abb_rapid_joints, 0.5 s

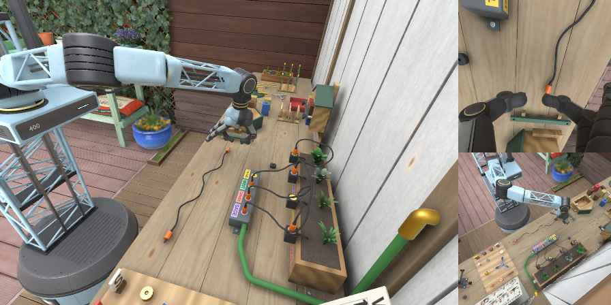R joints 13 75 71 75 115 -72 47, 818 311 75, -3 11 -99, -99 -14 1, 25, tips 0 -26 158, 30 125 156, 0 23 160, -30 125 157. Torso joints 543. Camera 1020 -504 586, -23 79 -56, 95 31 5
MoveAbsJ [13.4,75.2,70.8,74.8,114.8,-72.0,47.3], vmax, fine, tool0;
g_MoveTo 25.3;
Set_thumb [0.0,-25.5,158.2];
Set_index [30.3,125.0,156.5];
Set_middle [0.0,23.0,160.0];
Set_ring [-30.3,124.7,156.9];
Set_torso [542.7];

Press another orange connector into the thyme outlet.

MoveAbsJ [24.9,79.4,74.0,89.5,115.7,-52.8,61.8], vmax, fine, tool0;
g_MoveTo 25.5;
Set_thumb [0.0,-26.1,157.7];
Set_index [30.3,124.8,156.7];
Set_middle [0.0,22.9,159.9];
Set_ring [-30.3,124.6,156.9];
